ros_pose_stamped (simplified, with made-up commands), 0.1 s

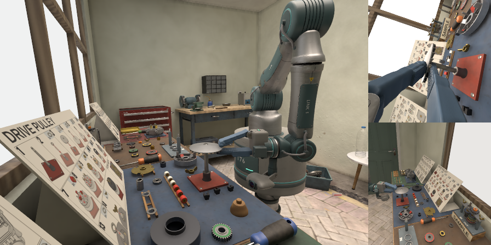R 439 155 113, 86 -50 0, 0 -1 -100, 9. Base. Camera 789 606 300, -44 -88 -16, -89 46 -5
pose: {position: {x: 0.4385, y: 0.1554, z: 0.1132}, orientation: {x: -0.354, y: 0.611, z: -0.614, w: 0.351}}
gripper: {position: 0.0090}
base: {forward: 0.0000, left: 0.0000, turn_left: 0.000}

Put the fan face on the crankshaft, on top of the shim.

pose: {position: {x: 0.4384, y: 0.1553, z: 0.1082}, orientation: {x: -0.354, y: 0.611, z: -0.615, w: 0.351}}
gripper: {position: 0.0002}
base: {forward: 0.0001, left: -0.0001, turn_left: 0.000}
